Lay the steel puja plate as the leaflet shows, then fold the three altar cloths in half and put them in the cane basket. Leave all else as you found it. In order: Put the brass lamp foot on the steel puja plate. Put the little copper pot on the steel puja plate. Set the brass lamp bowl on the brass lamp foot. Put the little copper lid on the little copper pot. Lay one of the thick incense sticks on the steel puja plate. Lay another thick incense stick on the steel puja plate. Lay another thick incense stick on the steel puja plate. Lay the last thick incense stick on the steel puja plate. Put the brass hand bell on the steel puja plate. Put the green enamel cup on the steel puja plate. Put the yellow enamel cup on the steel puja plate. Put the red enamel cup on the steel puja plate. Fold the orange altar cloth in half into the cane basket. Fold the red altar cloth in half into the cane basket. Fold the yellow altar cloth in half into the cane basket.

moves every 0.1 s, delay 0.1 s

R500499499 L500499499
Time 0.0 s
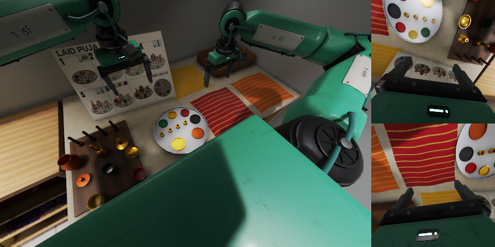C558 R534591365500600500415500447110e623550338 L455575336500600500415500447110e383530278 E468557

B496497500
B485490500
B472481500
L504497496 B462475500
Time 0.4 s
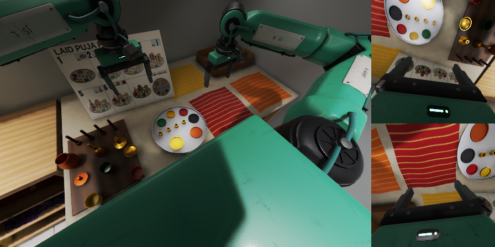C558 R535591364500600499415500447110e625550337 L455575336501600499415500447110e385529278 E468557

R503498497 B459472500
B463475500
B473482501
B487492500
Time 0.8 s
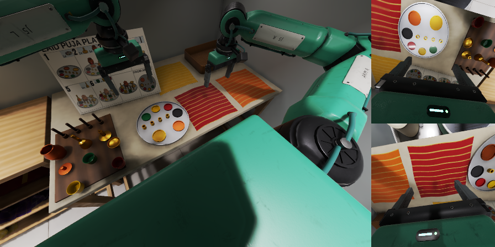C557 R533591365499600500415499447110e620550339 L454574336500600500415500447110e380530279 E468557

hold
hold
hold
hold
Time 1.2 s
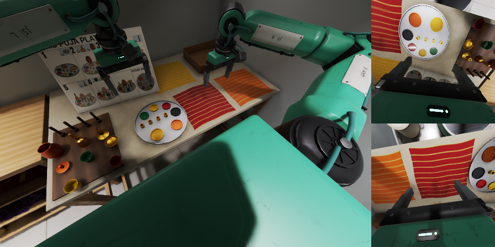C558 R534591365500600500415500447110e623550338 L455575336500600500415500447110e383530278 E468557

hold
hold
hold
hold
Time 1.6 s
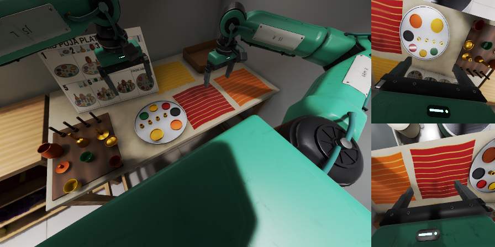C558 R534591365500600500415500447110e623550338 L454575336500600500415500447110e383530278 E468557

hold
L494500495
L487502492500500500492
L479505489
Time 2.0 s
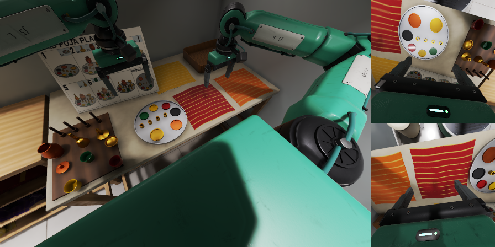C558 R534591365500600500415500447110e623550338 L451575334500600500415500447102e380530276 E468557

L474506486500500500493
L470507483
L467507482500500500494
L465508482
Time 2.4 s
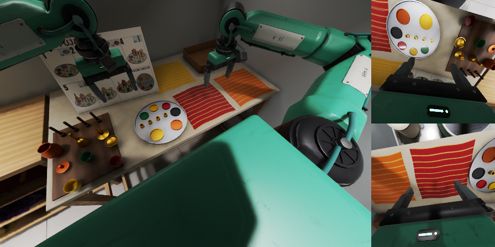C558 R534591365500600500415500447110e623550338 L437579327500600500415500447089e370534267 E468557

L465508482500500500493
L466508482e478507472
L466507482500500500494e479505470
L466507481
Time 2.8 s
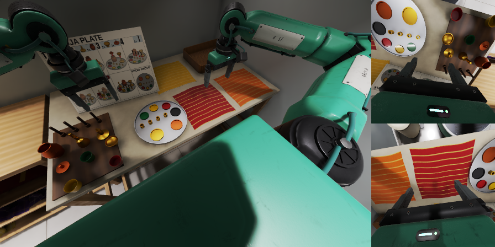C557 R534591365500600500415500447110e623550338 L424582321501600500415500447077e360537254 E468557

L466508482500501501495
L469507484
L474506486500500500500
L482504489
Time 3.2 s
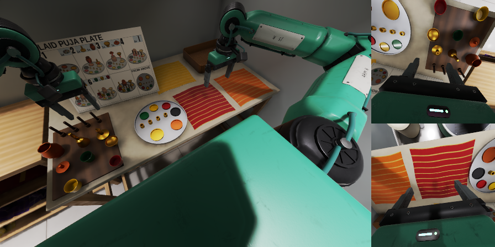C557 R535591365500600500415500447110e623550338 L410586314500600500415500447072e353540242 E468557

L488502493
L494501496
L498500498
hold
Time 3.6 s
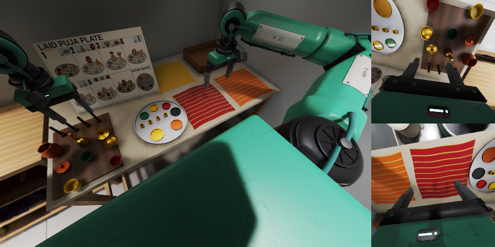C557 R534591365500600500415500447110e623550338 L408587313500600500415500447072e352541239 E468557

hold
hold
hold
L500498498
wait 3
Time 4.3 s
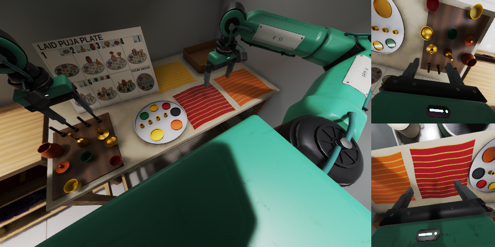C557 R534591365500600500415500447110e623550338 L408586312500600500415500447072e352541239 E468557

L500505499500500500495
L501512500500500500488
L501519501
L501524501500500500491
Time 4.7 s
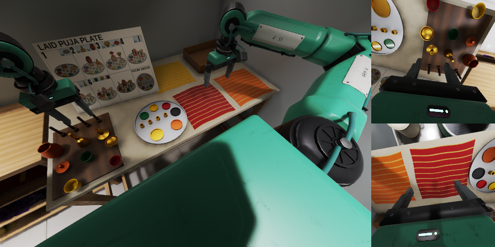C557 R534591365500600500415500447110e623550338 L408593313500600500415500447051e352544240 E468557

L501529501e500512503
L501532501501500500497e499513501
L501532500
L500532499
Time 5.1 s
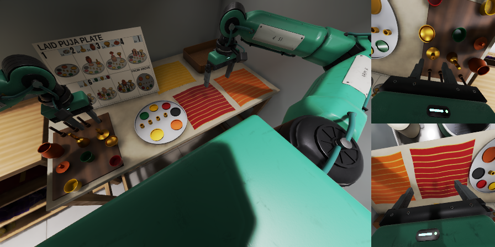C557 R534591365500600500415500447110e623550338 L409607314500600500415500448048e352550241 E468557

L500529499
L500524499
L500517499
L500510499
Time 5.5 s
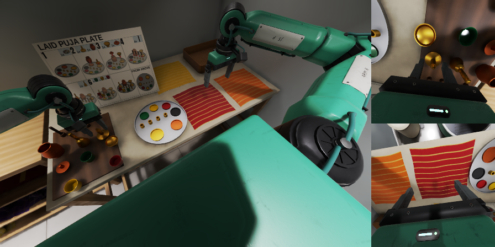C557 R534591365500600500415500447110e623550338 L409617314500600500415500448048e352555241 E468557

L500504499
L499501499
hold
hold
L500499499500500500460
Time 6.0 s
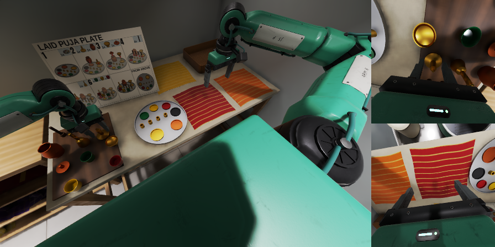C557 R534591365500600500415500447110e623550338 L409617314500600500415500448048e352556241 E468557

L500499499500500500460
L500499499500500500460
L500499499500500500480
hold
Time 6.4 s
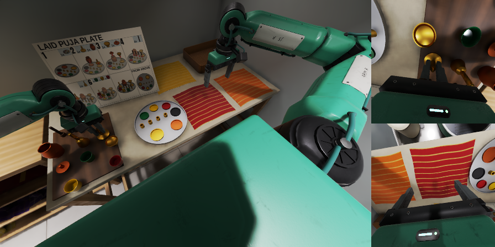C557 R534591365500600500415500447110e623550338 L409617314500600500415500448015e352556241 E468557

hold
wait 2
L500492499
L500485499
L501478499
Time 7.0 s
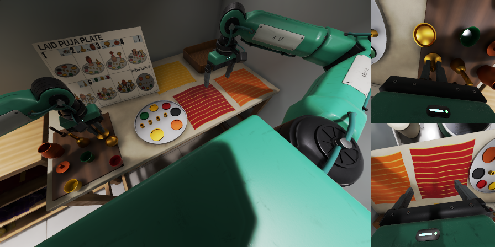C557 R535591365500600500415500447110e623550338 L409615314500600500415500448015e352555241 E468557

L504474499
L514472500
L525473501e508484517
L531483500e512488523
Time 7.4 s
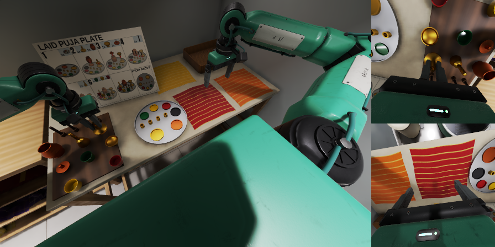C557 R535592365500600500415500447110e623550338 L416602314500600500415500447015e353549245 E468557

L533494500e512494523
L535499499
L537500499
L539500499
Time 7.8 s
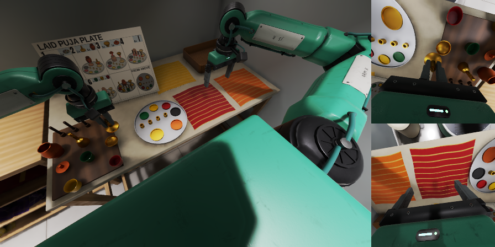C557 R534591365500600500415500447110e623550338 L432602315500600500415500447015e359547255 E468557

L540500498
L540500498
L539501498
L537502498
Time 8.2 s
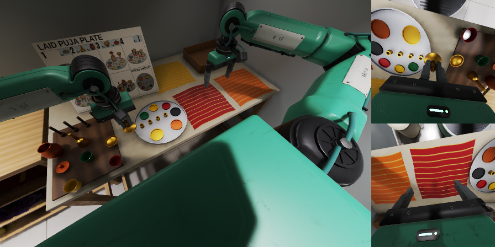C558 R534591365500600500415500447110e623550338 L450603314500600500415500448015e368547268 E468557

L535502498
L532504498
L529507498
L523514499
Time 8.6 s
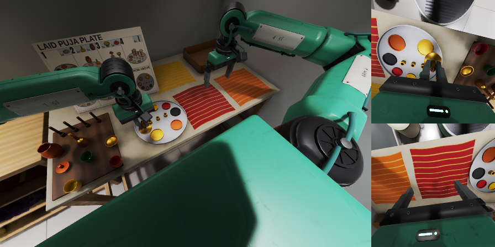C558 R534591365500600500415500447110e623550338 L463606314500600500415500448015e377548277 E468557

L518518499
L512516499
L507511499
L503506499
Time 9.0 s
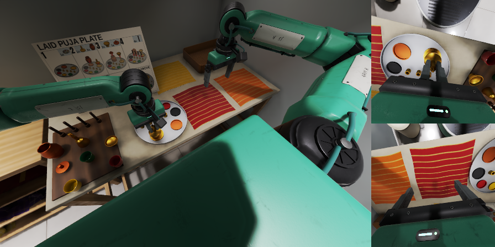C558 R534591365500600500415500447110e623550338 L468612314500600500415500448015e382552281 E468557

hold
hold
hold
L499501499
L499505499
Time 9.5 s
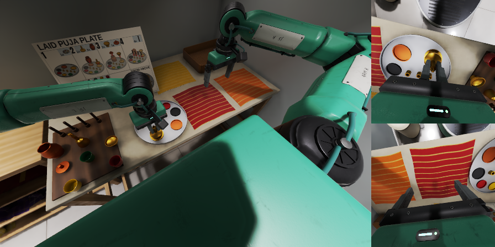C558 R534591365500600500415500447110e623550338 L468613314500600500415500448015e382552281 E468557

L499507499
L499506500
hold
hold
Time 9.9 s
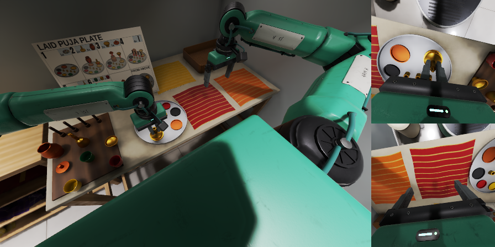C558 R534591365500600500415500447110e623550338 L468616315500600500415500448015e382554281 E468557

hold
L500501498
L500503499
L500503499
L500503499
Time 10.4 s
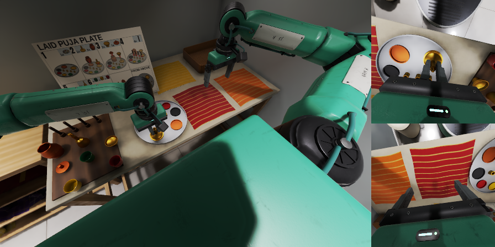C558 R534591365500600500415500447110e623550338 L468617315500600500415500448015e382555281 E468557

L500503498
L500503499e500499501
hold
L500501499
